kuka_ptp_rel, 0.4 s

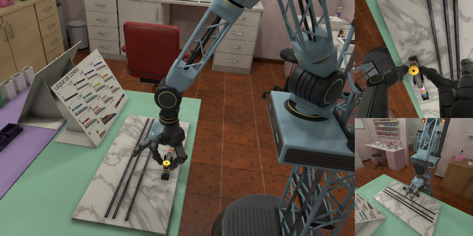R joints -42 32 -21 125 26 26 20, 538 210 88, 1 1 -100, 94 -34 0, 24, tips 0 -25 176, 30 116 164, 0 22 178, -30 116 164. Torso joints 516. Camera 421 944 778, 10 -82 -56, -99 -15 5

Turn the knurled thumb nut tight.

PTP_REL {A1 9.72, A2 -1.29, A3 11.67, A4 0.02, A5 -14.18, A6 -1.86, A7 -32.37}
GRIP(27.4)
SET_thumb({thumb_x 0.0, thumb_y 0.0, thumb_z -0.9})
SET_index({index_x 0.0, index_y 3.9, index_z -2.9})
SET_middle({middle_x 0.0, middle_y 2.2, middle_z -0.1})
SET_ring({ring_x 0.0, ring_y 4.2, ring_z -3.2})
